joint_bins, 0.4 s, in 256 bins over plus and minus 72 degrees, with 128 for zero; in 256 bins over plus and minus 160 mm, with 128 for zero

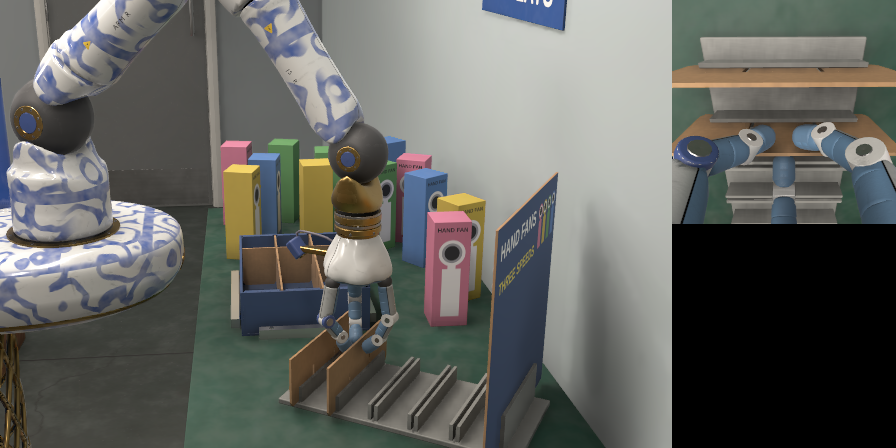R joints 31 40 -1 106 1 34 -55, 451 -238 75, 0 0 -100, 92 39 0, 16, tips 0 -16 147, 14 8 147, -14 8 147. Torso joints 580. Base. Camera 244 -1251 569, 17 94 -31, 98 -17 0

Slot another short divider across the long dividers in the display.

128 128 128 128 128 128 128 7 128 133 128 123 125 128 132 126 128 128 128 128 128
